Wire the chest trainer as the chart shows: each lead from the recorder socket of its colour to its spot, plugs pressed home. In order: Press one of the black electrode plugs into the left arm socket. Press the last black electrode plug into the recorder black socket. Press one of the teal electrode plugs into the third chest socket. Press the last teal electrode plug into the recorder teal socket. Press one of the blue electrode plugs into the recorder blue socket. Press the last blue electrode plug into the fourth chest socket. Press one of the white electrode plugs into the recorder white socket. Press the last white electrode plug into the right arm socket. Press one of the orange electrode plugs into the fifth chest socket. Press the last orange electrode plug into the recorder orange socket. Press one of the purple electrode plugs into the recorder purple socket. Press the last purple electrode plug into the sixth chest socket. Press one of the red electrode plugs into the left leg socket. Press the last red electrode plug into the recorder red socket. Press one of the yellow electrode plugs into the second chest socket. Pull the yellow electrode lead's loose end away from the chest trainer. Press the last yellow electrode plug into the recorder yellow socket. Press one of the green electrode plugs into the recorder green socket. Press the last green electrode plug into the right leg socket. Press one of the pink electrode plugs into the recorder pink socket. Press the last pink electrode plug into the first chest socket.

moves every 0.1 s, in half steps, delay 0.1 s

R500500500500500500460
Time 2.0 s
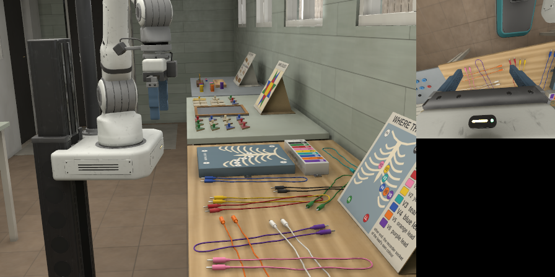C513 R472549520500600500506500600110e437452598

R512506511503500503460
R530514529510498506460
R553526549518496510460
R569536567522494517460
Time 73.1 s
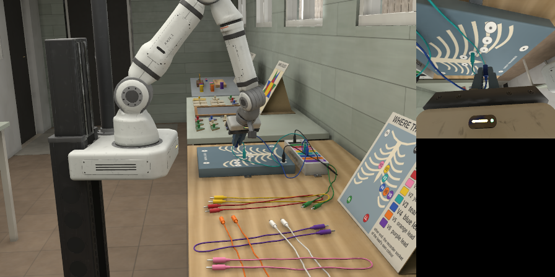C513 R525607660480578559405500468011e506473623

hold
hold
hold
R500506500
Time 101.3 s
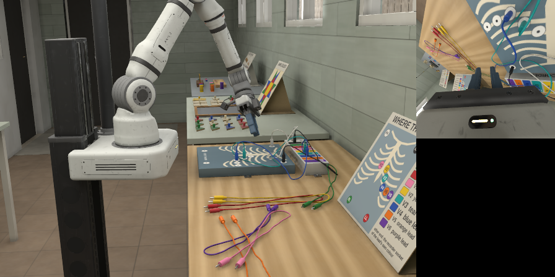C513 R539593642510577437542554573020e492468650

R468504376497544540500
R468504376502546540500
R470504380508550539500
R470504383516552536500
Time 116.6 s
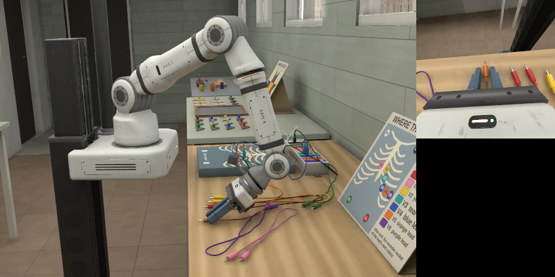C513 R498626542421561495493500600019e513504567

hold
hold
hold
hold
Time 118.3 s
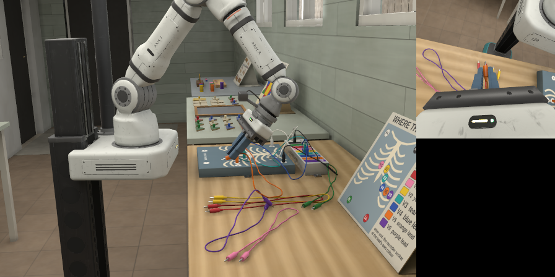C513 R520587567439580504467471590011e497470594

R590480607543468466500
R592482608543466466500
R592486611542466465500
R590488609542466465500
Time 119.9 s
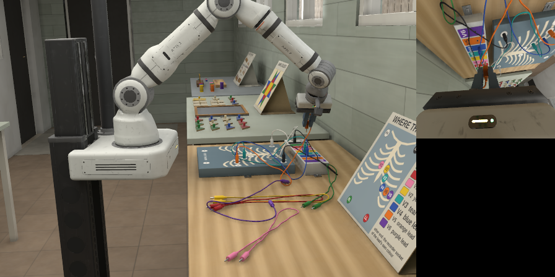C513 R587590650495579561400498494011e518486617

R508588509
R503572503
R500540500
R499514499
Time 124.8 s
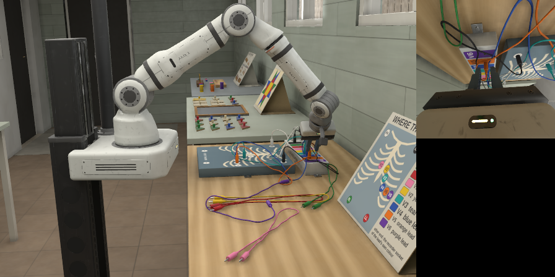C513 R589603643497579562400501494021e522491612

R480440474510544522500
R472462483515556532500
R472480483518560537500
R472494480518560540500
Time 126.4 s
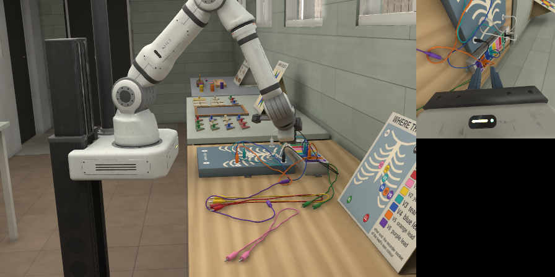C513 R569592626535558573521419554021e505475597

R473504479528552541500
R473504479528552541500
R473504479528554541500
R472506478529554539500
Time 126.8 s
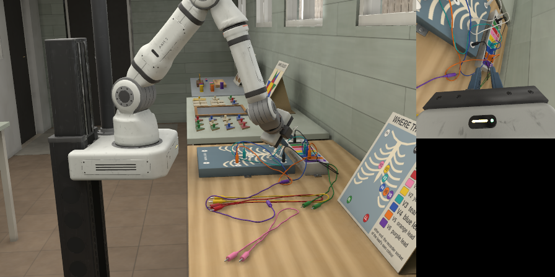C513 R564593621546556569560423522021e502474595

R472506478531554538500
R475510477531552538500
R475512477531552538500
R475516477532554536500
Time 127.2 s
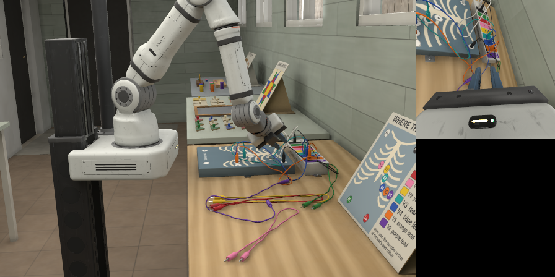C513 R558595617555556562580443480021e499473592

R472520478532554536500
R473528479533554535500
R476536479533554535500
R478556480533552535500
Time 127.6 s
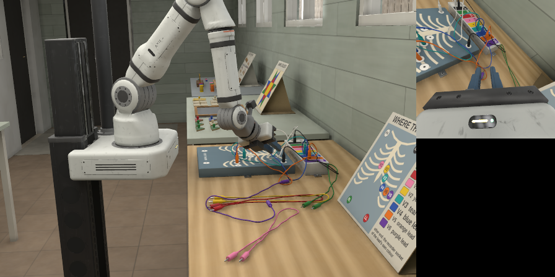C513 R553600612563557552575473439021e500474589

R482570484530548532500
R490574491521534521500
R498564496509518511500
R500538500502506504500
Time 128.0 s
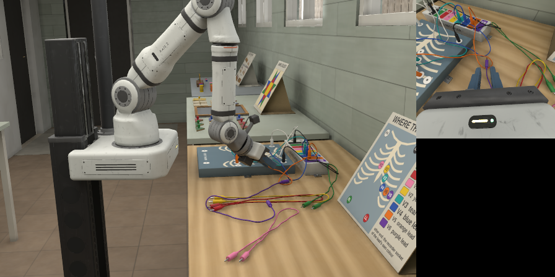C513 R550613609566561544556499417021e509485584

R501514501
hold
hold
R518506510500500500497
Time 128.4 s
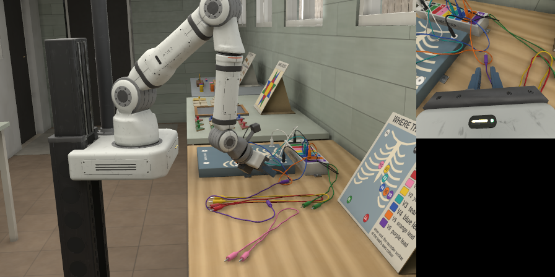C513 R550617610566561543555500417021e511487584

R535516523500502500500
R552524532500504500500
R554526532500506500500
R544530526
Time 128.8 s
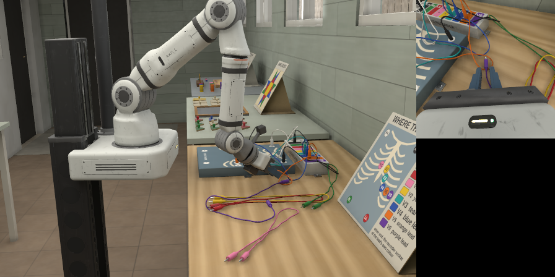C513 R558620614567561542554500416018e517491591

R528534517
R512528508
R503518503
hold
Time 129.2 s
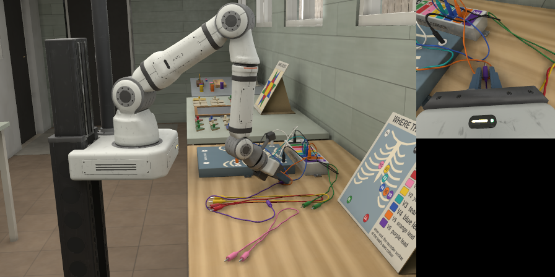C513 R563626617567561542553500415018e522496593

R501508501500500500491
R501508501501500501491
R501506501500500503491
R499506504500500503489
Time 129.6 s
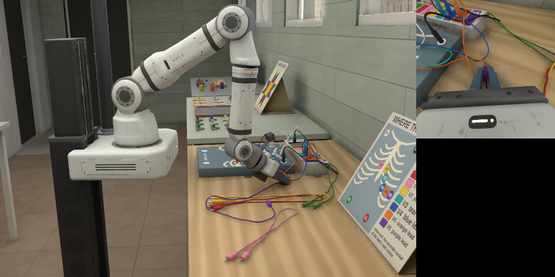C513 R563626617568560541552500415011e522496593

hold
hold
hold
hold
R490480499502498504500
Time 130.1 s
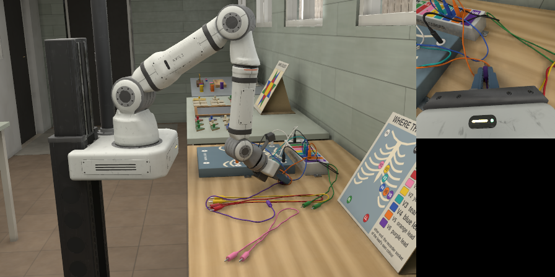C513 R563626617568561541552499414010e522496593

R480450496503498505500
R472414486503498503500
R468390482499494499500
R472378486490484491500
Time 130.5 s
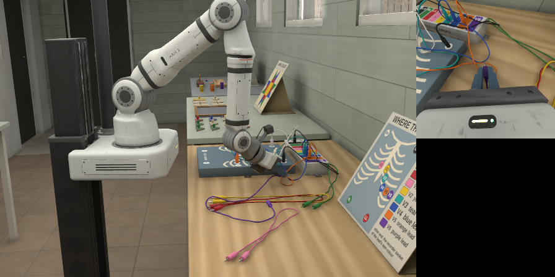C513 R559614615567561542553501415011e510481593

R480382493481474483500
R496410504473462476500
R511442512467452471500
R522468520466446469500
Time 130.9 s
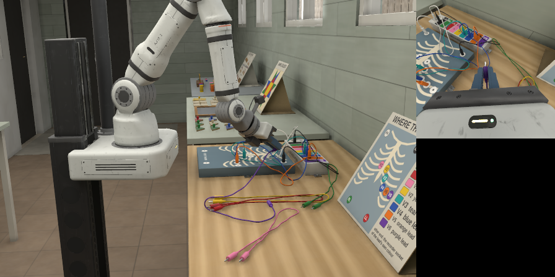C513 R556593615565560547568482429010e494467597

R525480523465446467500
R524484524467446465500
R524486524467448465500
R525486523467448465500
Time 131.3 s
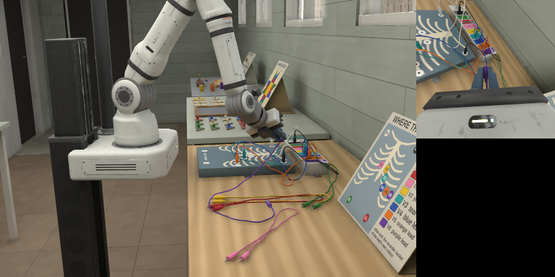C513 R561589619559558556580450467010e494467599

R524488521467448465500
R524488521468448464500
R523488523468448464500
R523490523468448464500
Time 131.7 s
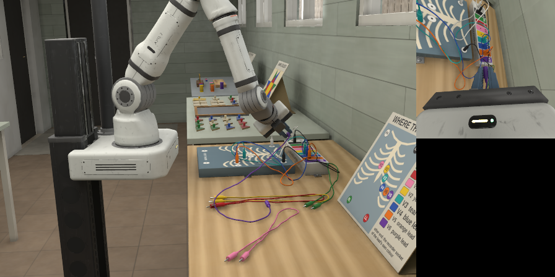C513 R566586624552558563569428510010e496468601

R524490521471448464500
R524490521471448464500
R524492521472448462500
R522494520471448461500
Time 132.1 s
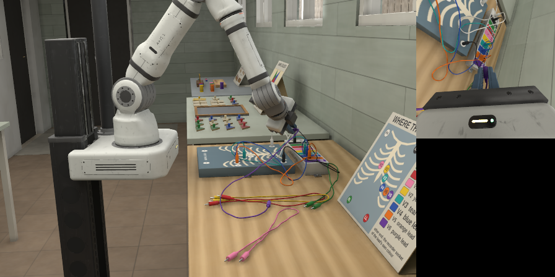C513 R571584628542560568537420547010e499469603

R522494520472446462500
R522494520472446462500
R522494520474448461500
R522496520474448461500
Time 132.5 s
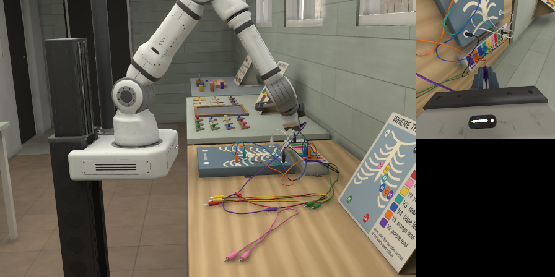C513 R576583632533563570493428569010e502471605

R524496518475446462500
R524496518475446462500
R524496518475446462500
R521498519475444462500
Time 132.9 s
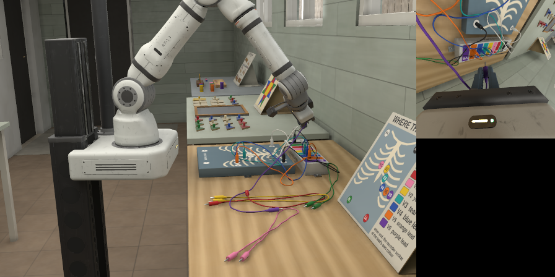C513 R581583636524568569448448568010e505473608

R522500517477444463500
R525500517478444464500
R524506518478444464500
R522532517480448466500
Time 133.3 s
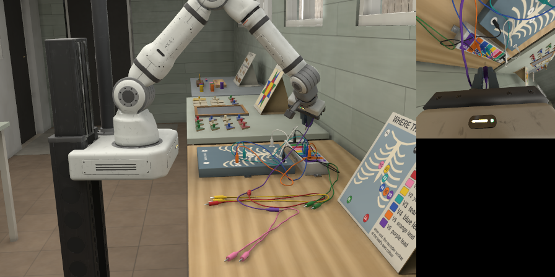C513 R585583640515574565415477546010e508475611

R519562514484454470500
R516586509489468479500
R509594505494484489500
R501584501
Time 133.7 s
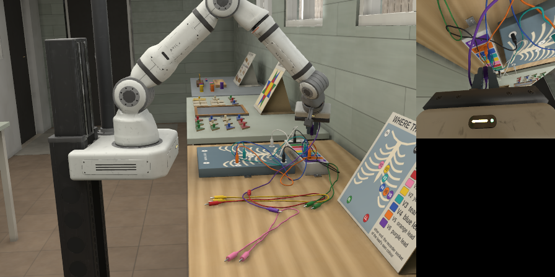C513 R589596643511578561402497521010e517485613

R500564500499500499500
R500536500
R500514500
hold
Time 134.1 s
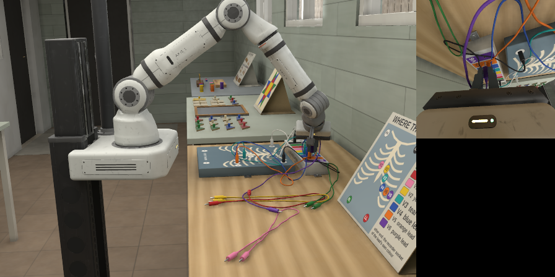C513 R589608643511579561402498520010e521490613

hold
hold
R500498500508498497500
R500500500518498495500
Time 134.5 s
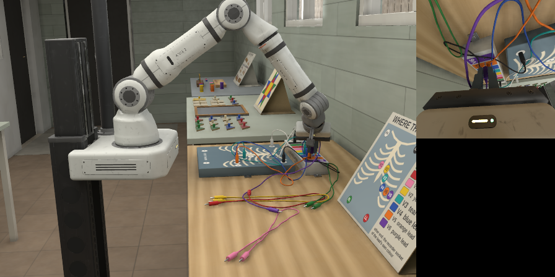C513 R589608643511578562402499520010e521490612

R501502499522500493500
R500500500519502493500
hold
R500498500504500498500
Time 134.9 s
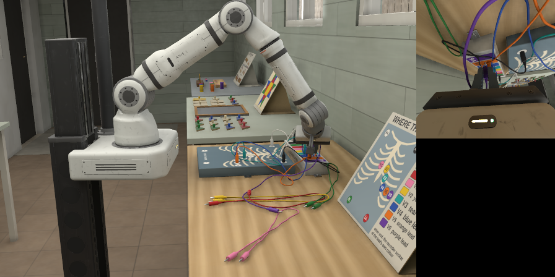C513 R589608643515569571402500520010e523493609

R500500500
hold
hold
R500504500
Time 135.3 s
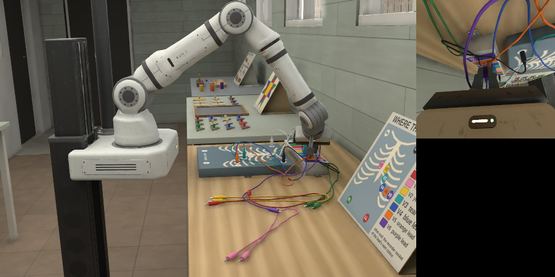C513 R589608643515568571402500520010e523493608

R500512500
R500514500
R499514499
R498508496
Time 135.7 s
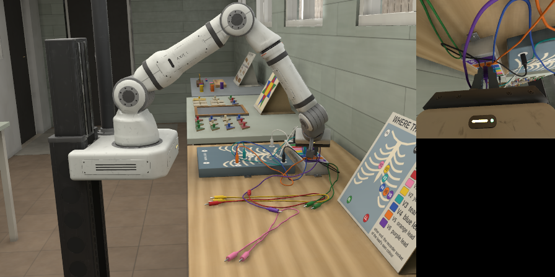C513 R589610642515568571402500520010e524495608

R498502490
R496498486
R496498483
R497500482
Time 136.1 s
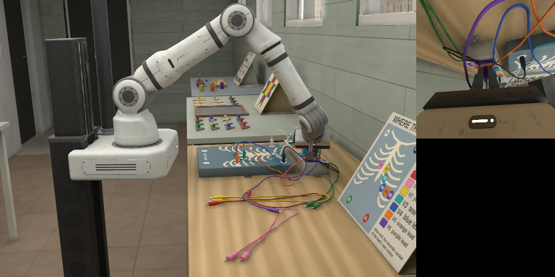C513 R589611640515568571402500520010e524495607

R498500485
R497500497
R501496511
R504490522
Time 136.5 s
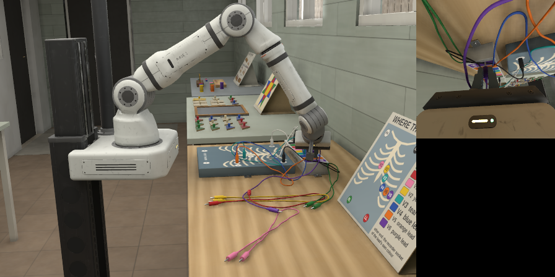C513 R588611639515568571402500520010e524495606

R504488525
R503490518
hold
hold
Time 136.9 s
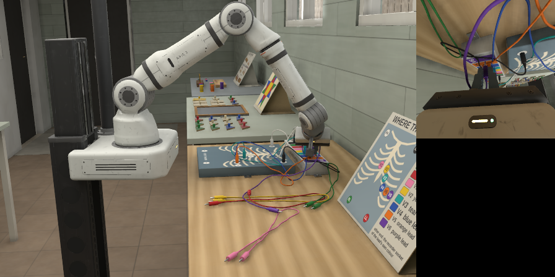C513 R589609643515569571402500520010e523494608

hold
R500502500
R500506500
R500510500
R500514500
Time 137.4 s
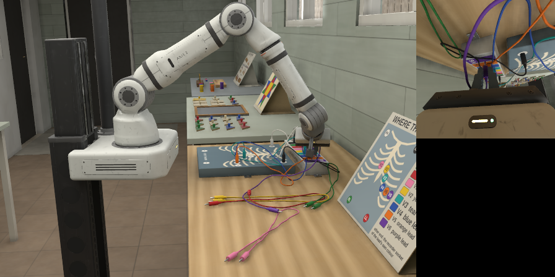C513 R589610643515568571402500520010e524495608

R500516500
R500516500
R501512501
hold
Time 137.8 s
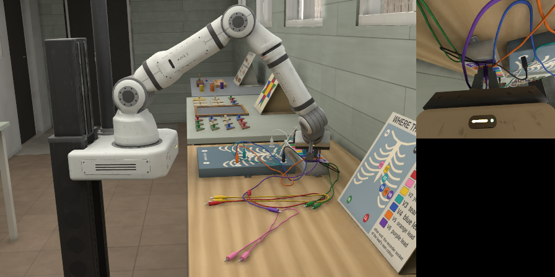C513 R589613643515568572402500520010e525496608

hold
R501510501
R501516501
R501520501
R501522501
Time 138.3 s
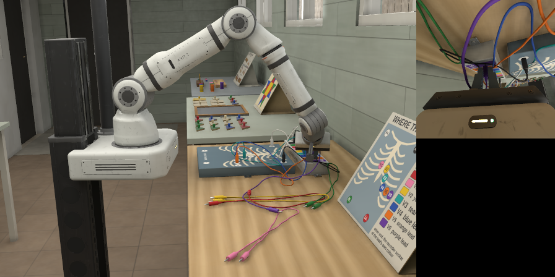C513 R589613643515568572402500520010e526498608

hold
hold
R501504501490500502500
R500498503486500504500
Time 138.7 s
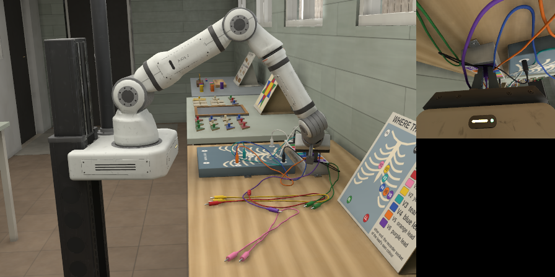C513 R589614643515568572402500520010e526498608

R501504501487500502500
R501512501
hold
hold
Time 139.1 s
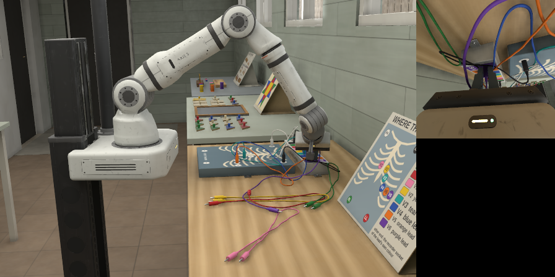C513 R589614643514572568402500519010e525497609

R501506501
R501502501496500502510
R501500501
hold
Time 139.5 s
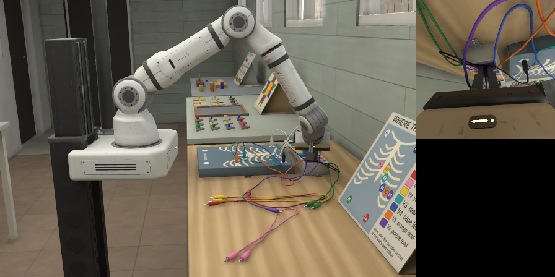C513 R589614643513572568402500519011e525496610

hold
R498496496
R496478480
R492456461500502500507
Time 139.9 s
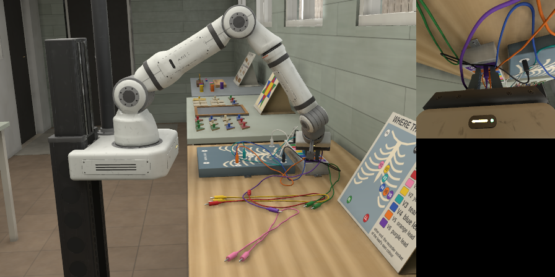C513 R589614643513573567402500519020e524495609

R490432445500500497500
R488422441497498497500
R496428438479490503500
R506444439461482508500
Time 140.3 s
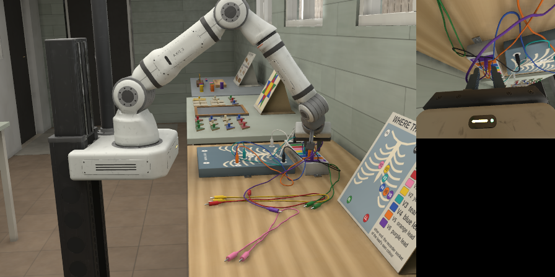C513 R587600632514574566402501519027e517485605

R513462437445480510500
R512476436440484511500
R506482433437488511500
R500486433435490510500
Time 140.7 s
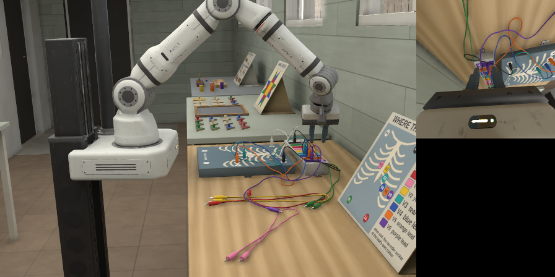C513 R589593618501594535400499506027e513481610

R493488432432490507500
R489486434431492506500
R480488435431492503500
R476492436431490500500
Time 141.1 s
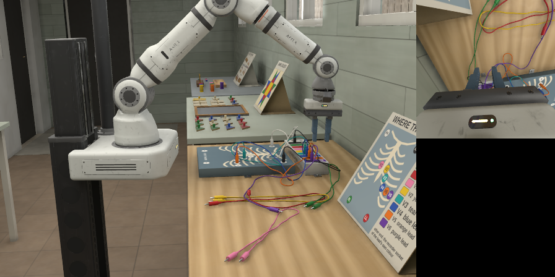C513 R587590604495599490400495502027e512478616

R469494438432486498500
R465494443435484498500
R458496444439480497500
R451500446443476495500
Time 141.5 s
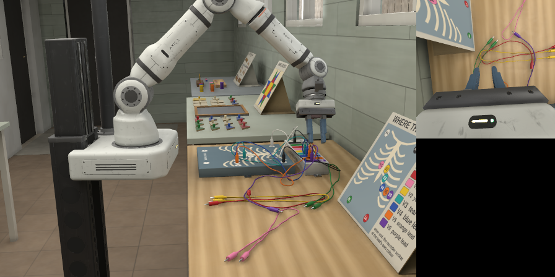C513 R581588592499584446400496494027e510476622

R443504450449470495500
R438508453456466496500
R431514457466464496500
R425520461474464496500
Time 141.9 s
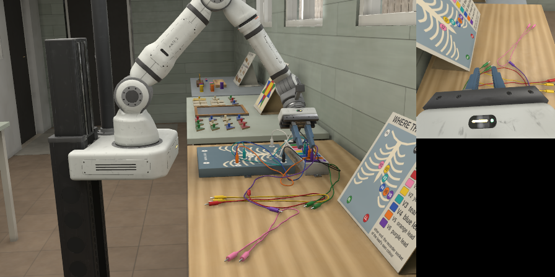C513 R569589581517562423403494474027e507474623

R417526464484464497500
R409532467493466499500
R403542470504470498500
R405554472511474499500
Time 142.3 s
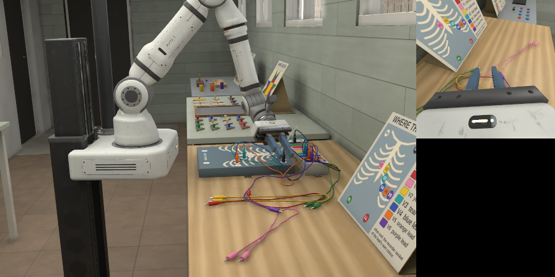C513 R552595574537554424412493452027e505472618

R422574474516482500500
R446588476514490499500
R473584482510496498500
R492566488507500498500
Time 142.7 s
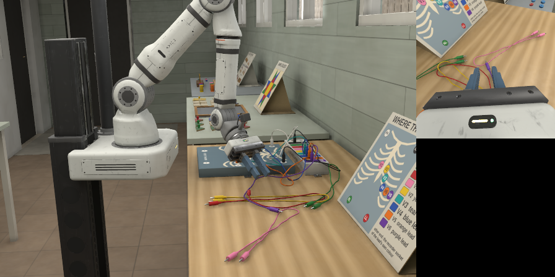C513 R537610569545561435418499442027e514483606

R500536494503500500500
hold
hold
hold
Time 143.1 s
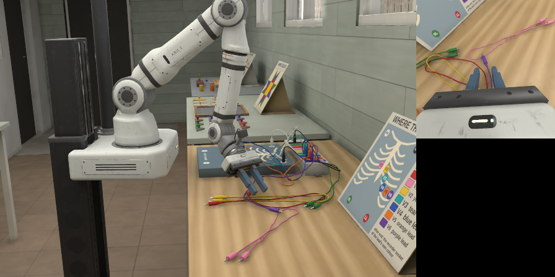C513 R537617568546562436418500442027e518487604

hold
R513508485500502500500
R527516470500504500500
R538524457500506500500
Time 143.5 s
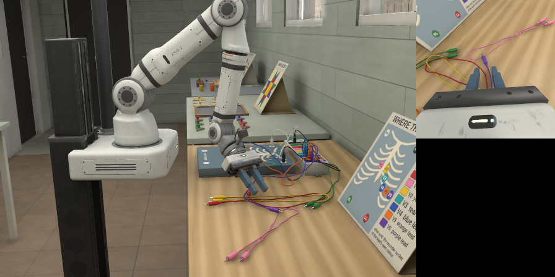C513 R539618566545562435418500443027e518489602

R541526454500506500500
R530532463
R518534476500502500500
R509528490
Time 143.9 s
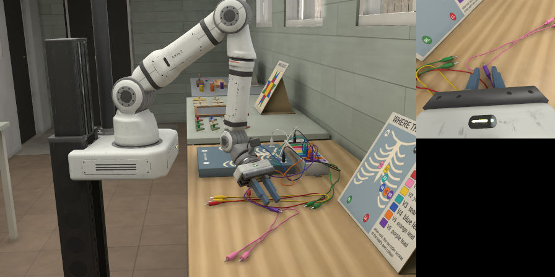C513 R545624558543562434416500446027e521495596

R504516498
R500506500
hold
R500508500503500500473
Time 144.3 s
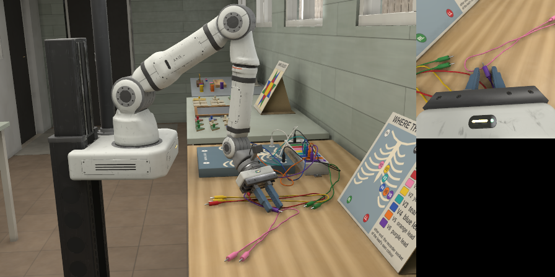C513 R546626557543561433416500446027e522496596

hold
hold
hold
hold
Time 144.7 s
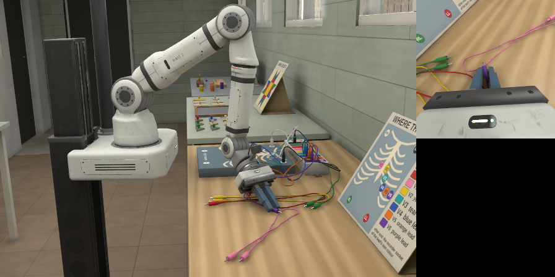C513 R545626557542561433415500447011e522496595

hold
hold
hold
R506480502501498501500
